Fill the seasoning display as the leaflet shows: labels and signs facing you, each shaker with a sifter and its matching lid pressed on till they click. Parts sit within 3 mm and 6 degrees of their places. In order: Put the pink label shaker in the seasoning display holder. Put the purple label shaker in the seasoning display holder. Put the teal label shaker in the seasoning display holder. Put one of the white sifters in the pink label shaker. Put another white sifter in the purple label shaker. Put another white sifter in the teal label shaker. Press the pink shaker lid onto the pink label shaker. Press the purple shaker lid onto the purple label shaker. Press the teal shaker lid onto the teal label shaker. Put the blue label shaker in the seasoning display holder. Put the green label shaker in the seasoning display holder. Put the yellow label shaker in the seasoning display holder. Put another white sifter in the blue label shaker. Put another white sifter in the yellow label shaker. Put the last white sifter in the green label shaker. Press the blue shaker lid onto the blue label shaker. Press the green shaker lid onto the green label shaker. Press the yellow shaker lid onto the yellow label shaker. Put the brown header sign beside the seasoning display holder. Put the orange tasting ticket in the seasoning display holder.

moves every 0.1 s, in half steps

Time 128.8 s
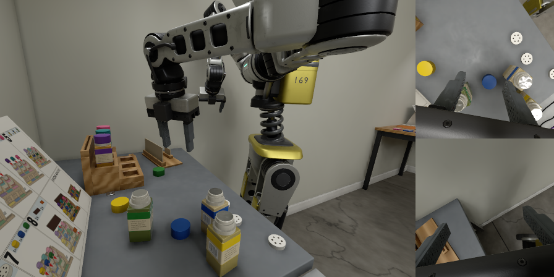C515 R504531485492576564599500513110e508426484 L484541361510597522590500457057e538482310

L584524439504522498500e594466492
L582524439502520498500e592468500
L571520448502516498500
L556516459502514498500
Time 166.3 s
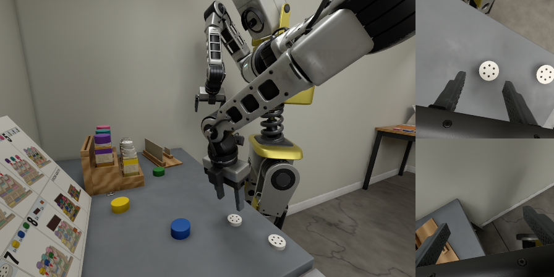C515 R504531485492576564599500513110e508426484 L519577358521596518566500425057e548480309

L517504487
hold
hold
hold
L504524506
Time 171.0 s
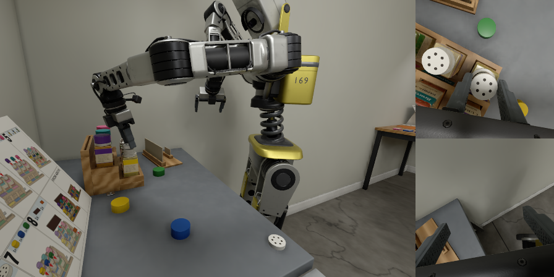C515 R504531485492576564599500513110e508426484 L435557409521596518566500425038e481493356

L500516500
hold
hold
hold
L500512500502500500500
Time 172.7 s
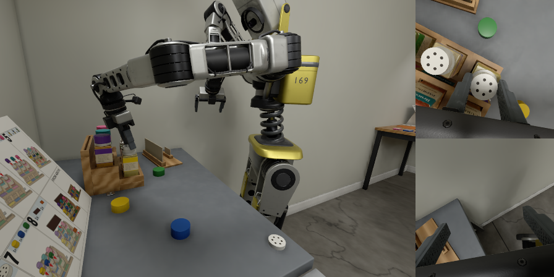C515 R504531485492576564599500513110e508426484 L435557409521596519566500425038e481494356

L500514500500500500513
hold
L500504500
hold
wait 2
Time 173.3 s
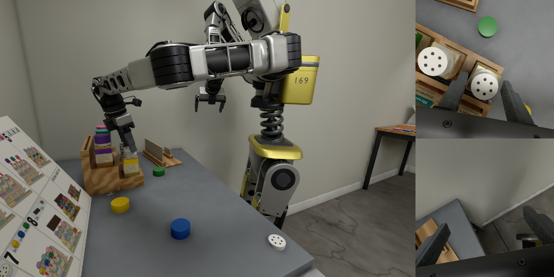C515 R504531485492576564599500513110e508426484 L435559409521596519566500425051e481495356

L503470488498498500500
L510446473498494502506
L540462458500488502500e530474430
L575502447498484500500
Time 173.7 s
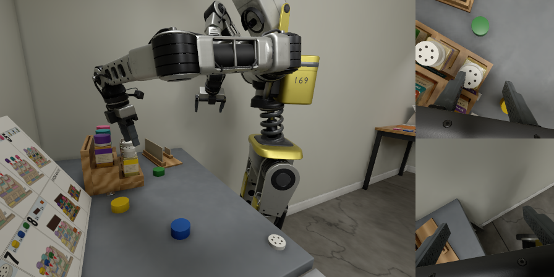C515 R504531485492576564599500513110e508426484 L439552404519596519569501428057e484491348

L591520444498482500500
L593524444498482502500
L591524444498482502500
L593524444498482500500
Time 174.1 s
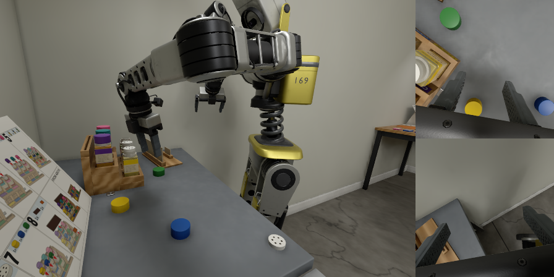C515 R504531485492576564599500513110e508426484 L461557391514597520579501439057e499492329

L591524444498480500500
L591524444496480500500
L591522446496482500500
L591522446498482500500
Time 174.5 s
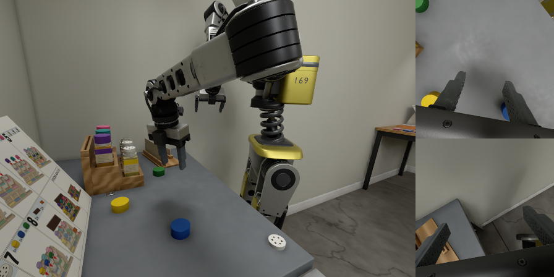C515 R504531485492576564599500513110e508426484 L478561381511598519586500449057e517490317

L591524444498482500500
L593524444496482500500
L591522444496482502500
L591522444498482502500
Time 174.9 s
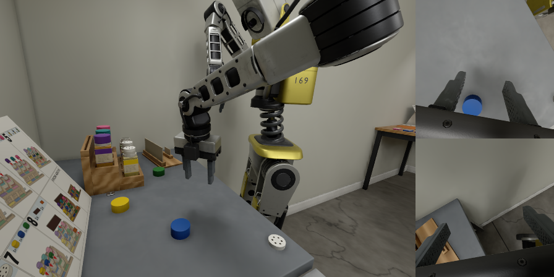C515 R504531485492576564599500513110e508426484 L500567367506598518593501463057e538485310

L591522444498482500500
L591522444496482500500e598458502
L591524444496482500500e595458510
L591522444498480500500e587454519
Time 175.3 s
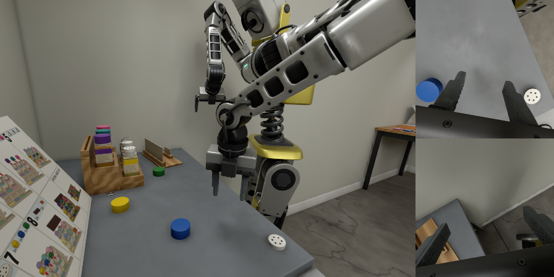C515 R504531485492576564599500513110e508426484 L519572356503599517597501476057e560475310

L593522444496480498500e577448521
L589522447496482500500e564450524
L571518456498486500500e545462521
L554512465498490500500e531476518
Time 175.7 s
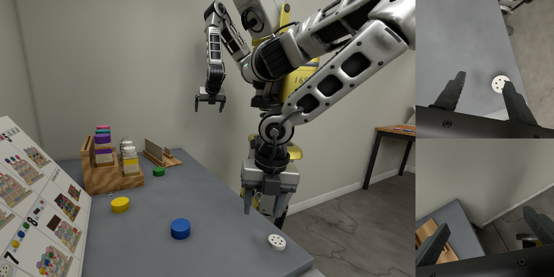C515 R504531485492576564599500513110e508426484 L535576346501599515599501487057e573465315

L539510476498492498500
L533508480498494498500
L529508480498494500500
L527508482498494500500
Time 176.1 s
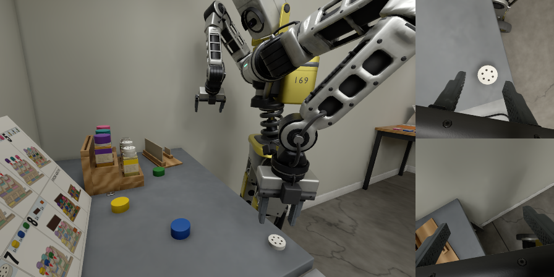C515 R504531485492576564599500513110e508426484 L543578341500599514600501493057e577462317

L517504489500496500500
hold
hold
hold
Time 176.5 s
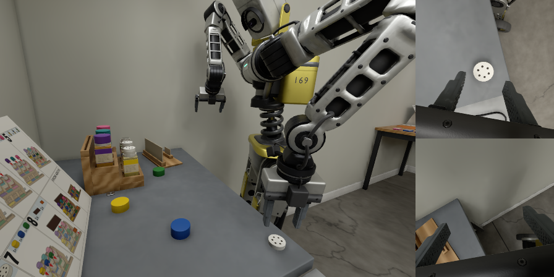C515 R504531485492576564599500513110e508426484 L544578340501599514600500494057e577461317

L498524502
L496548504
L496556504498502500500
L498548506e465540480
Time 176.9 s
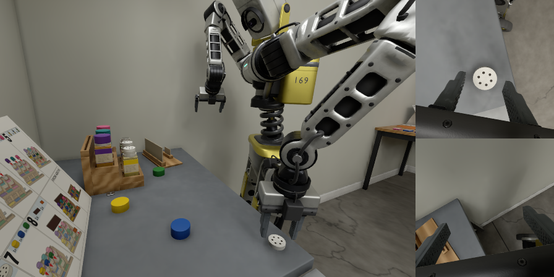C515 R504531485492576564599500513110e508426484 L544587341501599513600500494057e573468314

L500534506e465524484
L500522504
L500512500
hold
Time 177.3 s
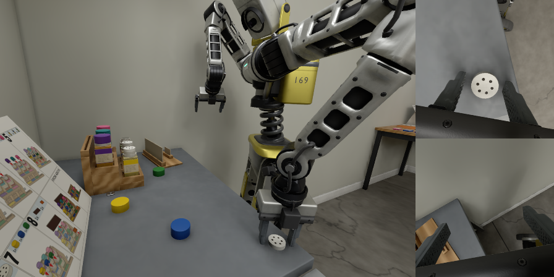C515 R504531485492576564599500513110e508426484 L544591341501599513600500494057e568473312

hold
L500500500500500500460
L500500500500500500460
L500500500500500500460
L500498500500500500490
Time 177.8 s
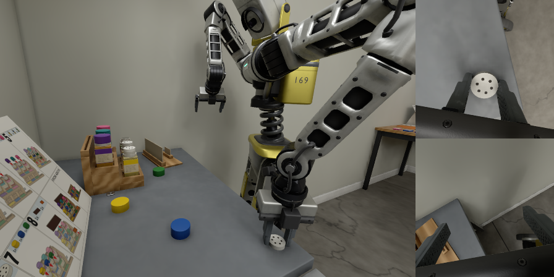C515 R504531485492576564599500513110e508426484 L544591341501599513600500494038e568473312

L500498502500500500490
L500500502500500500490
hold
hold
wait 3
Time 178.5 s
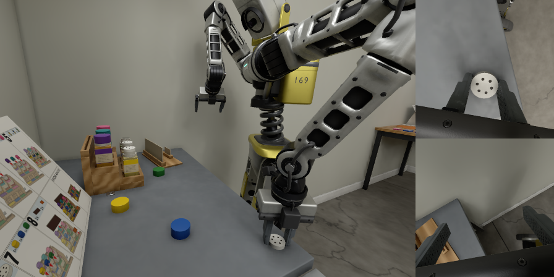C515 R504531485492576564599500513110e508426484 L544591341501599513600500494038e568473312

L487470509e498480504
L471444522502498498500e502462506
L449442543500496498500
L427458558500496500500
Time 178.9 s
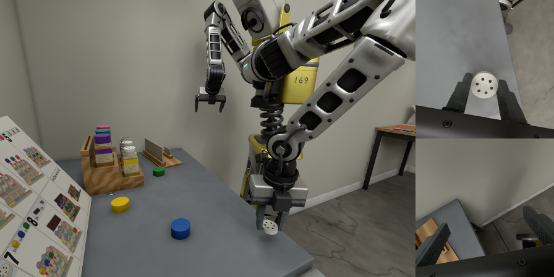C515 R504531485492576564599500513110e508426484 L538583346501599514600500495038e568468312

L416464567500494500500
L414466567
L416464567500496500500
L416464567500494500500
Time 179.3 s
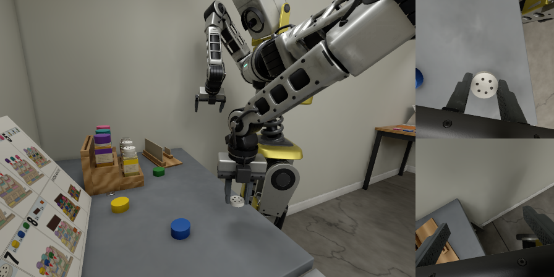C515 R504531485492576564599500513110e508426484 L520575360501599513600499498038e557477309

L416466569500494500500
L416466569500494502500
L416466567
L414468567502496500500
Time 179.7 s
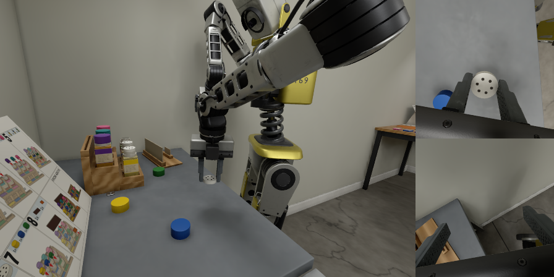C515 R504531485492576564599500513110e508426484 L502568375500599513600500502038e537486310

L414470567502494500500e392522533
L414472569500494500500e392512539
L414474569500496502500e399508546
L414478569500496500500
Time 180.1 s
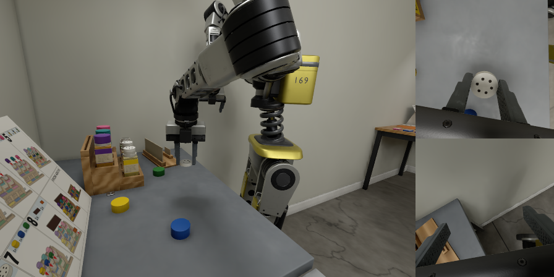C515 R504531485492576564599500513110e508426484 L484562389500599513600500506038e514489318

L414478569500494500500
L414480569500494500500
L412482569502494502500
L412484569502496502500
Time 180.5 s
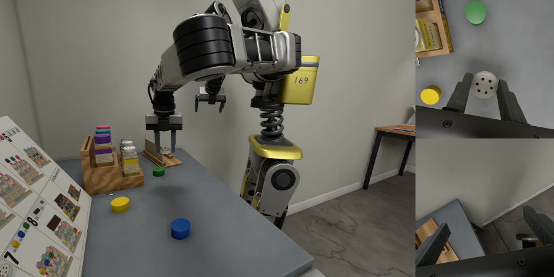C515 R504531485492576564599500513110e508426484 L468558402500599513600499510038e496491332

L412486571500496502500e437496578
L412488571500494502500
L412490569500494502500
L412492569500494500500
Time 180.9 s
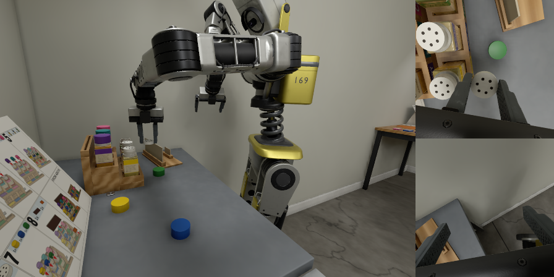C515 R504531485492576564599500513110e508426484 L449555417499599514599499513038e483491350

L410490570500494502500
L412490569500496502500
L414492567500496502500
L418494563500494502500
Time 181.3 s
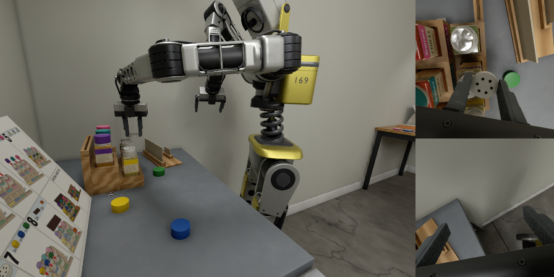C515 R504531485492576564599500513110e508426484 L430553432499599514599499517038e476491373

L429504552
L442514542
L465516524500498502500
hold
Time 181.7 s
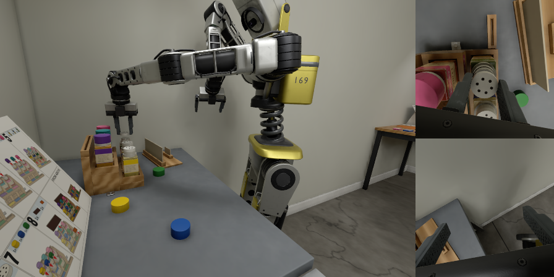C515 R504531485492576564599500513110e508426484 L417554444499599514598498520038e476492395

hold
hold
hold
hold
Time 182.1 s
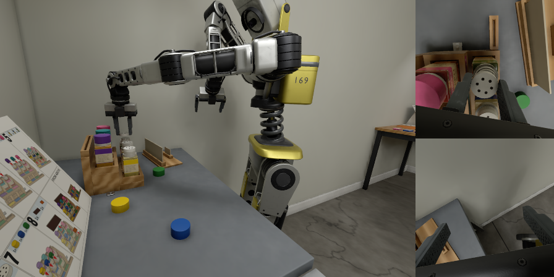C515 R504531485492576564599500513110e508426484 L416554443498599514598499520038e476492395

L502508502498500502500
L504514504
L504522502
L502524500
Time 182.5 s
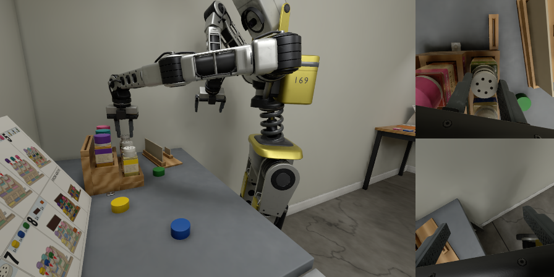C515 R504531485492576564599500513110e508426484 L417558444497599513598500520038e477494395

L500516500
hold
hold
L500512500
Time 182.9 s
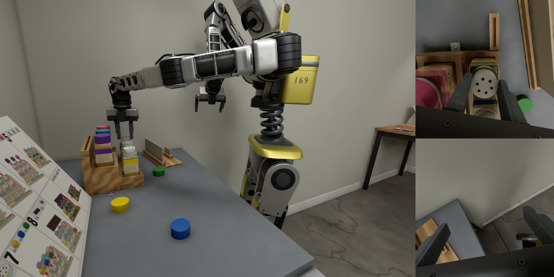C515 R504531485492576564599500513110e508426484 L417559444497599513598500520038e477495395

L500522500
L500526500
L500528500
L500524500
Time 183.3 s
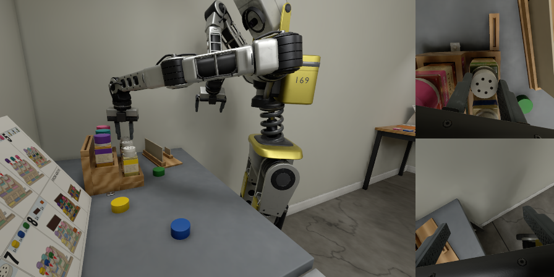C515 R505531485491576564599500513110e508426484 L417559444497599513598501520038e477495396

L500516500
L500502500
L500488500
L500486500
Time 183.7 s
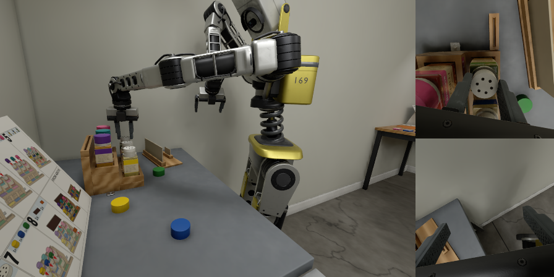C515 R504531485492576564599500513110e508426484 L417559444497599513598500520038e477495395

L500488500
Le500492498
hold
hold
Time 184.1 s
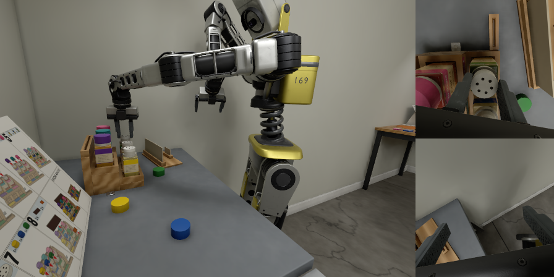C515 R504531485492576564599500513110e508426484 L417558444497599513598500520038e476493395

hold
L500506500
L500514500500500500513
L500512500
hold
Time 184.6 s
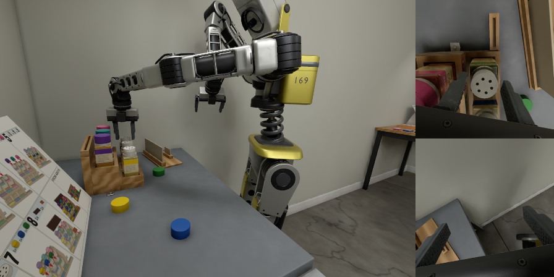C515 R504531485492576564599500513110e508426484 L417559444497599513598500520051e477494395

hold
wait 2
L505468490
L515442475500502500516
L533450448498504500500e490472402
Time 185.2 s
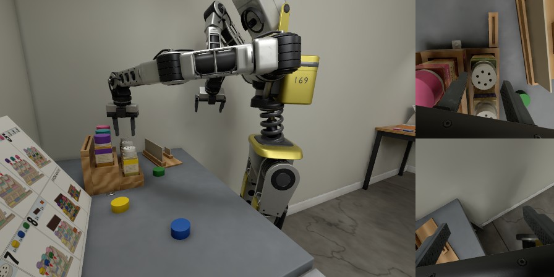C515 R504531485492576564599500513110e508426484 L418553441497599513598501520051e476492389

L552478427498506498500e499482384
L561494414498506498500e511490377
L565500412496506498500e523494382
L565500412496508498500e528494396
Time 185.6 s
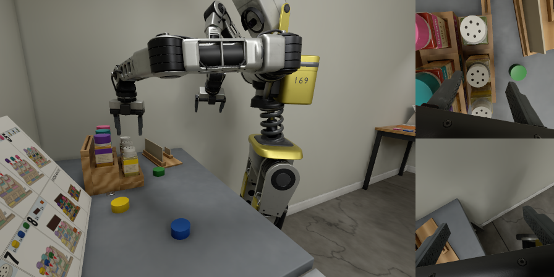C515 R504531485492576564599500513110e508426484 L430551425497599511599501515067e478489364

L565500412496508498500
L565504412496508498500
L565508412496506496500
L563510412496506496500
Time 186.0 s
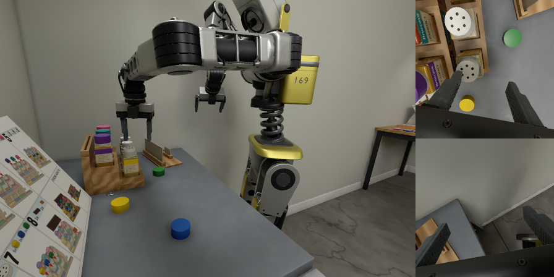C515 R504531485492576564599500513110e508426484 L444551406498600508599501510067e486488344

L563514412496508498500
L563518412496508498500
L563520414496506498500
L563524414496506498500e570490438
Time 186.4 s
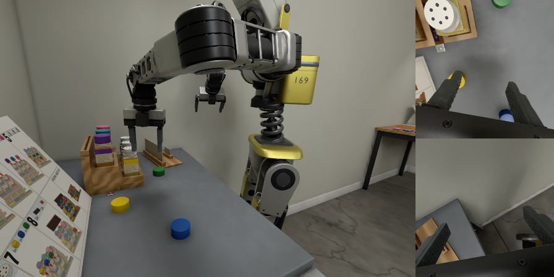C515 R504531485492576564599500513110e508426484 L457554388499600506600500505067e500488328

L563526414496508498500e575494443
L561528416496508500500e579498449
L561532416496506500500
L561534418496506498500
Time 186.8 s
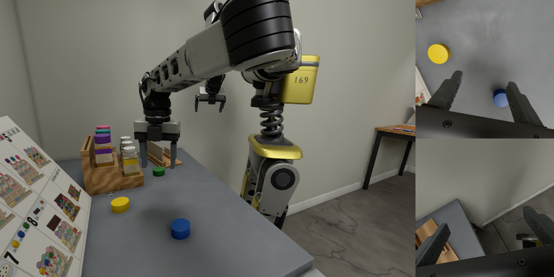C515 R504531485492576564599500513110e508425484 L470560370499600503600501500067e517487316

L561534418496506498500
L559534418496508500500
L557536420496506500500
L544546439498504500500
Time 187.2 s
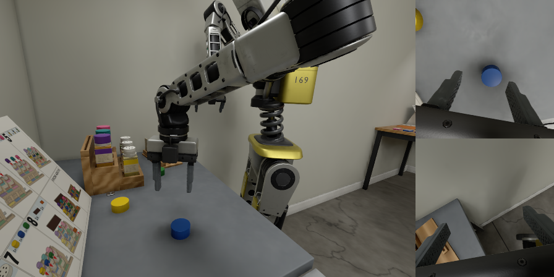C515 R504531485492576564599500513110e508425484 L483568353500600500600500495067e535485310

L526556462498502500500
L511542481498502500500
L504516494
hold
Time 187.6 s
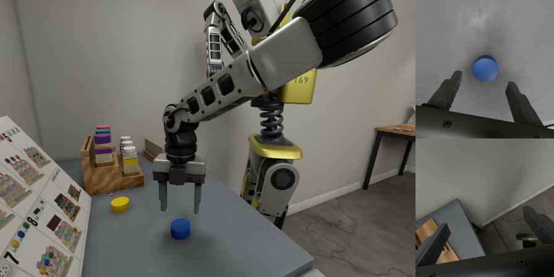C515 R504531485492576564599500513110e508425484 L487576347499600500600500493067e537485310

hold
hold
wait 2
L498500500
hold
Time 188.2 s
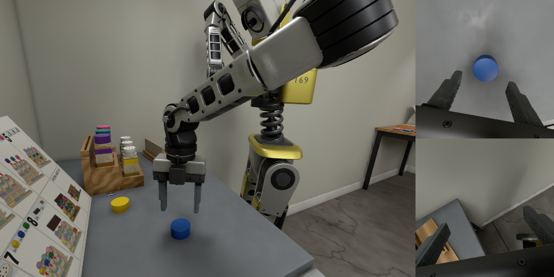C515 R504531485492576564599500513110e508425484 L486576347499600500600501493067e537485310

hold
hold
L500526502500500498500
L502554502502500498500
L502562502
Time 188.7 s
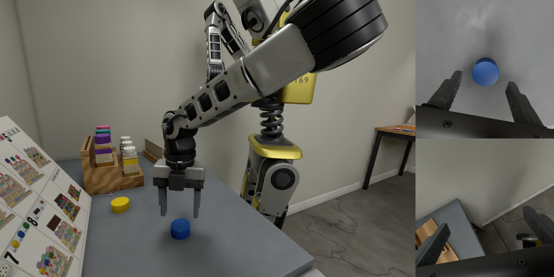C515 R504531485492576564599500513110e508425484 L486579348500600500600500494067e534487311

L502554500
L500540500
L500528500
L500514500
